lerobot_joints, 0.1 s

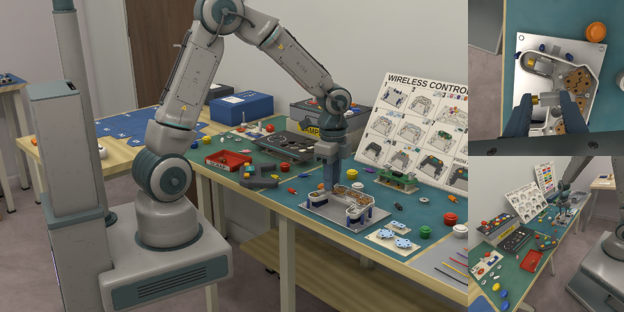R joints -7 21 -18 116 9 44 49, 493 -58 82, 0 0 -100, 90 44 0, 33. Torso joints 439. Base. Camera -228 -1049 649, 38 85 -37, 90 -43 -5
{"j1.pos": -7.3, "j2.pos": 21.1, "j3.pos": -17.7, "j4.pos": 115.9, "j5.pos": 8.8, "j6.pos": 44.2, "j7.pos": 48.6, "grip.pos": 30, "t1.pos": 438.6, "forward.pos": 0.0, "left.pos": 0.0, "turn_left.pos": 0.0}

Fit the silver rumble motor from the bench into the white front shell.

{"j1.pos": -1.6, "j2.pos": 22.7, "j3.pos": -18.6, "j4.pos": 113.5, "j5.pos": 9.7, "j6.pos": 45.2, "j7.pos": 42.5, "grip.pos": 18, "t1.pos": 438.6, "forward.pos": -0.1, "left.pos": 0.0, "turn_left.pos": 0.0}
